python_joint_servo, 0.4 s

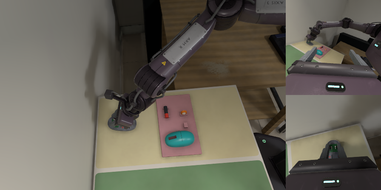R joints 89 28 -112 60 -49 -18 -38, 731 -268 32, 54 -19 -82, -33 -94 0, 26. L joints -37 58 34 137 -41 40 -113, 350 132 258, 21 -97 -7, -95 -22 20, 110. Torso joints 680. Camera 667 124 767, -7 -54 -84, -97 23 -6
right.servo_j([1.551, 0.489, -1.955, 1.040, -0.849, -0.310, -0.668])
right.gripper.move(0.026)
left.servo_j([-0.653, 1.007, 0.586, 2.398, -0.708, 0.697, -1.969])
left.gripper.move(0.110)
torso.move(0.680)

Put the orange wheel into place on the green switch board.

right.servo_j([1.601, 0.497, -1.990, 1.078, -0.867, -0.288, -0.636])
left.servo_j([-0.654, 1.006, 0.587, 2.398, -0.708, 0.697, -1.970])
